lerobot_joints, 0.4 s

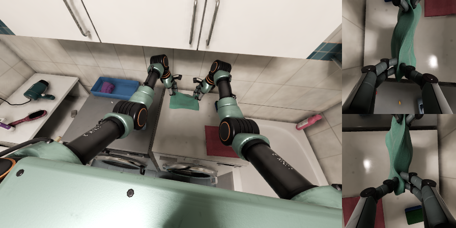R joints 48 -10 48 12 -92 7, 654 -69 1041, 4 33 -94, 100 1 5, 2, tips 0 -8 143, 12 10 147, -12 13 146. L joints 50 -9 44 13 -88 7, 669 70 1041, 8 -33 -94, -100 0 -8, 3, tips 0 9 144, 12 -10 146, -12 -13 146. Torso joints 895. Base. Head 9 57. Camera 124 10 1643, 53 8 -84, 15 -99 0
{"right_j1.pos": 48.3, "right_j2.pos": -9.6, "right_j3.pos": 48.3, "right_j4.pos": 12.3, "right_j5.pos": -91.8, "right_j6.pos": 6.8, "right_grip.pos": 2, "right_thumb_x.pos": 0.0, "right_thumb_y.pos": -7.8, "right_thumb_z.pos": 143.3, "right_index_x.pos": 11.5, "right_index_y.pos": 9.8, "right_index_z.pos": 146.6, "right_middle_x.pos": -11.5, "right_middle_y.pos": 12.9, "right_middle_z.pos": 145.7, "left_j1.pos": 50.4, "left_j2.pos": -9.2, "left_j3.pos": 44.3, "left_j4.pos": 12.8, "left_j5.pos": -88.0, "left_j6.pos": 6.5, "left_grip.pos": 2, "left_thumb_x.pos": 0.0, "left_thumb_y.pos": 8.7, "left_thumb_z.pos": 143.6, "left_index_x.pos": 11.5, "left_index_y.pos": -10.0, "left_index_z.pos": 146.3, "left_middle_x.pos": -11.5, "left_middle_y.pos": -13.0, "left_middle_z.pos": 146.0, "t1.pos": 894.9, "forward.pos": 0.0, "left.pos": 0.0, "turn_left.pos": 0.0, "pan.pos": 8.6, "tilt.pos": 57.3}

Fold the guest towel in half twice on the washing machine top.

{"right_j1.pos": 48.1, "right_j2.pos": -9.4, "right_j3.pos": 48.7, "right_j4.pos": 12.2, "right_j5.pos": -92.2, "right_j6.pos": 6.7, "right_grip.pos": 0, "right_thumb_x.pos": 0.0, "right_thumb_y.pos": 14.4, "right_thumb_z.pos": 130.3, "right_index_x.pos": 11.5, "right_index_y.pos": -11.6, "right_index_z.pos": 135.5, "right_middle_x.pos": -11.5, "right_middle_y.pos": -5.7, "right_middle_z.pos": 136.8, "left_j1.pos": 50.3, "left_j2.pos": -9.0, "left_j3.pos": 44.7, "left_j4.pos": 12.7, "left_j5.pos": -88.3, "left_j6.pos": 6.5, "left_grip.pos": 0, "left_thumb_x.pos": 0.0, "left_thumb_y.pos": -14.9, "left_thumb_z.pos": 129.7, "left_index_x.pos": 11.5, "left_index_y.pos": 10.1, "left_index_z.pos": 136.0, "left_middle_x.pos": -11.5, "left_middle_y.pos": 6.2, "left_middle_z.pos": 136.8, "t1.pos": 894.5, "forward.pos": 0.0, "left.pos": 0.0, "turn_left.pos": 0.0, "pan.pos": 8.4, "tilt.pos": 57.3}
